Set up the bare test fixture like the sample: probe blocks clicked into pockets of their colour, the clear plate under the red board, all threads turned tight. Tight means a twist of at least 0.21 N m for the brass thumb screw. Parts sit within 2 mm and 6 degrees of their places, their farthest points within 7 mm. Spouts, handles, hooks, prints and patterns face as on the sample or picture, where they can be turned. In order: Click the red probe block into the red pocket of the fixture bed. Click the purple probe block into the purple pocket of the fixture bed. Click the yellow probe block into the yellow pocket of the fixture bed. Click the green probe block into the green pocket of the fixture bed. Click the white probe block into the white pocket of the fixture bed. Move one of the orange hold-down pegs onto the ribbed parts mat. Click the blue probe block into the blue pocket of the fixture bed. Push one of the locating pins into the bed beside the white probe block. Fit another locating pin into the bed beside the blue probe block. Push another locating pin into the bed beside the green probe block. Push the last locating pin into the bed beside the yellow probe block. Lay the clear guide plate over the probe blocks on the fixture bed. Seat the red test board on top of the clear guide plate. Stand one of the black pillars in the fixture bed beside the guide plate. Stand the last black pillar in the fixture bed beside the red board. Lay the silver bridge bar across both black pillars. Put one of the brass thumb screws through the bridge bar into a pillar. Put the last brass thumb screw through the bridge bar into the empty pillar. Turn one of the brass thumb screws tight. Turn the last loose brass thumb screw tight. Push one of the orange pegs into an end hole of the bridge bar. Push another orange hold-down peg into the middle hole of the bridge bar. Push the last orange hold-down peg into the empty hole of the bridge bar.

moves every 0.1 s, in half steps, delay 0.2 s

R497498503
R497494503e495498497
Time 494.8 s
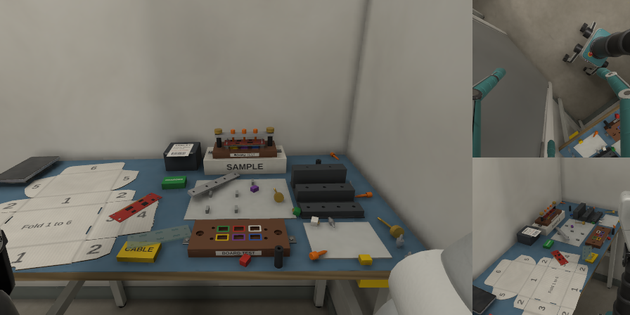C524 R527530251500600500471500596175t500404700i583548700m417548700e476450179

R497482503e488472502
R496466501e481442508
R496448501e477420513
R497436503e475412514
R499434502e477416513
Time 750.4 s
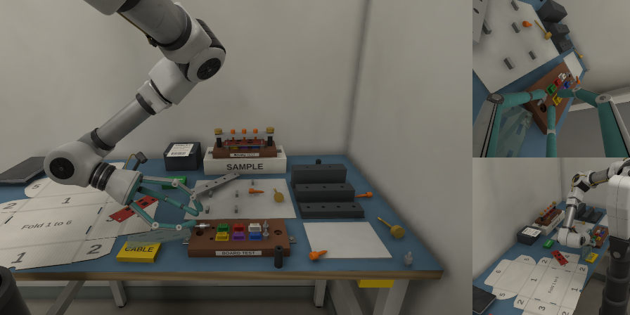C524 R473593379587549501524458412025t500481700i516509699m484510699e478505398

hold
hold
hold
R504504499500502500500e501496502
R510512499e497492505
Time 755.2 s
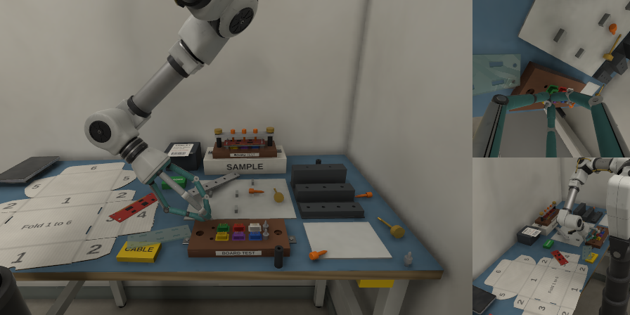C524 R480594380568572486573432506008t500490699i506502698m487508699e496483397

R504494501466468521500e549494469
R502494501467468522500e552498464
R504496501467468522500
R506496500469468522500
R504494501469468522500
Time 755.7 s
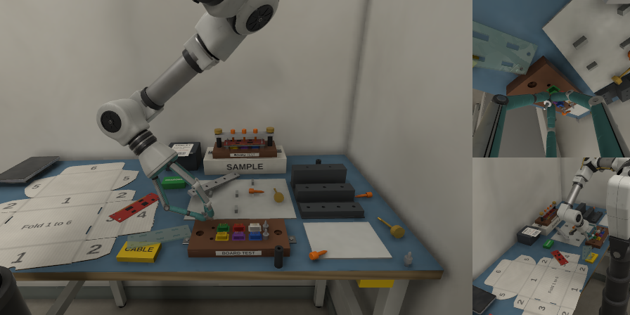C524 R480593380560578481577449538008t500490699i506502698m487508699e505482392

R504494501469468522500e542498465
R504496501470468524500
R506498500471466523500
R506498500471466523500
R504496501472466525500
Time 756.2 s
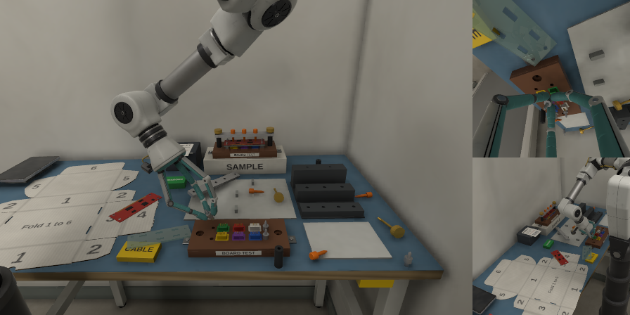C524 R481593380552582476572473564008t500490699i506502698m487508699e513481386

R502496501472466525500
R504496501475466526500
R504498499476464526500
R504498501476464526500
R504498501476464526500
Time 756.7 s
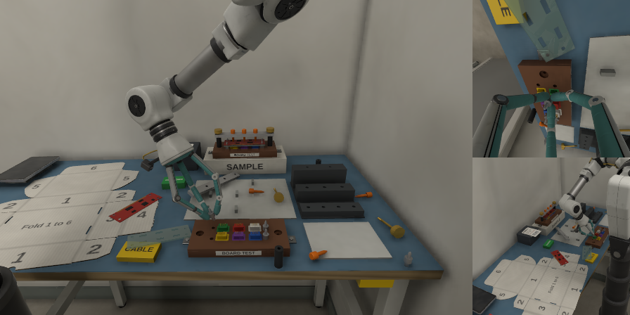C524 R482593380543586472556499583008t500490699i506502698m487508699e518478381

R502502501478468523500
R502510499482472522500e520508475
R499514498486478517500e518518476
R499518498491486511500e513526479
R500514500e508522485
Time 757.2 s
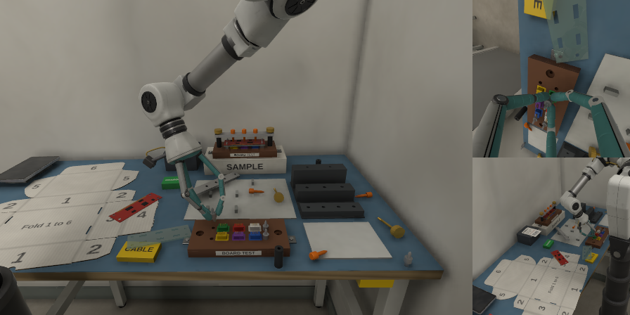C524 R483594380535588468534520592008t500490699i506502698m487508699e522477377

hold
R498502499
hold
Rt500504499i498500499m505494498
hold
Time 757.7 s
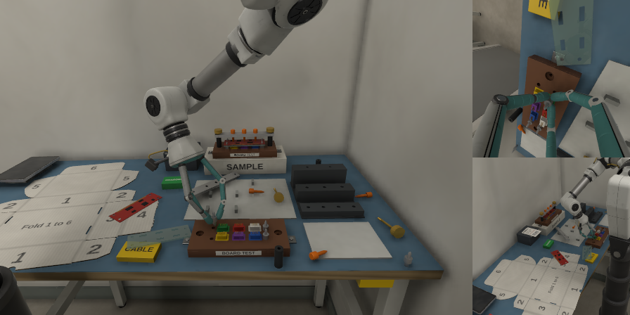C524 R483597380534588467529524593008t500490699i506502698m487508699e523480375

R498498499
R498498499502498501500
R495498497505498503500
R495500497509500503500
R494500495512500505500
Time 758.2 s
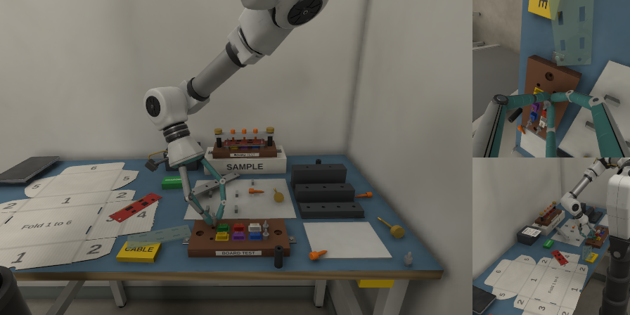C524 R483597380533588467529523593008t500490699i505503697m486507699e523481375

R495502497512500505500
R495502497509500503500
R495502497
R497504497
R498506499502500501500
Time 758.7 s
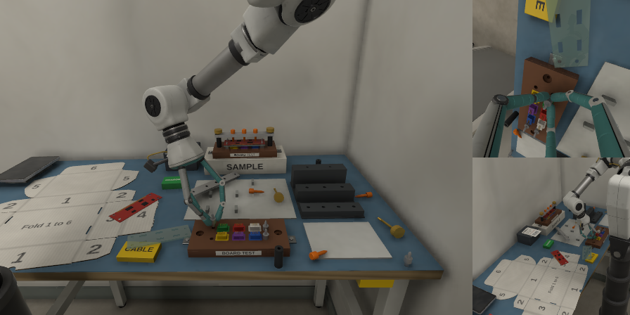C524 R482598380531591474528518594008t500490699i505503697m486507699e526480372

R498508499i499499500m506495498
R498506499
R498504499
hold
Rt500505498i498498499m508494497
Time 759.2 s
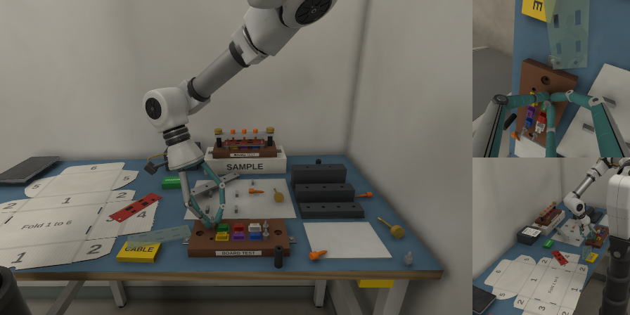C524 R482600380530592475528517594008t500490699i505502697m486507699e526481371

Rt500506498i497498499m509494497
Rt500507497i496497498m510493496
Rt500504499i499500500m506495498
hold
Rt500502500m503497499
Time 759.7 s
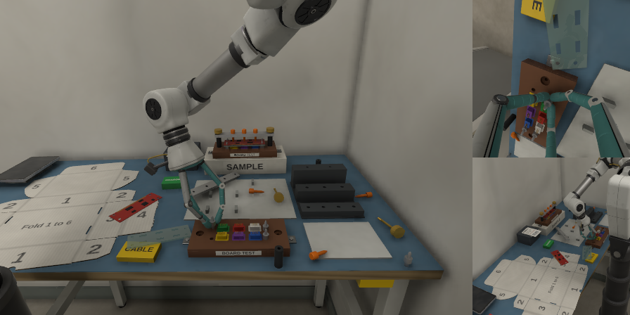C524 R482600381530592475528517594007t500490698i505501697m487508699e526481371

Rt500501500i499500500m501500500
R498498499t500499500i501500500m499500500
Ri502501500m499501500
Rt500498500m498501500
Ri502501500
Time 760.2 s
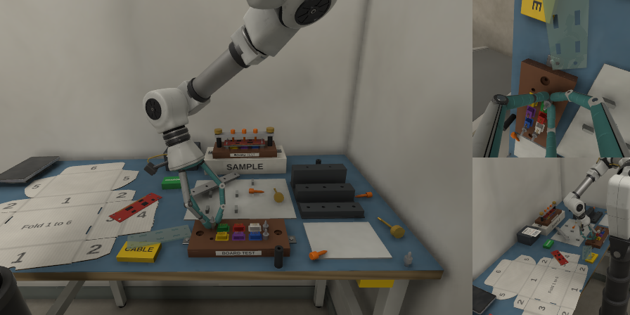C524 R482600381530592475528517594010t500488699i506502698m485509699e526481371

hold
Rt500498500i504503501m501499500
R498494499t500498500i505504501m502499500
R498486499501498502500t500498500i505504501
R498474499502494506500t500498500i504503501
R499464496506490513500
R502460493510484518500
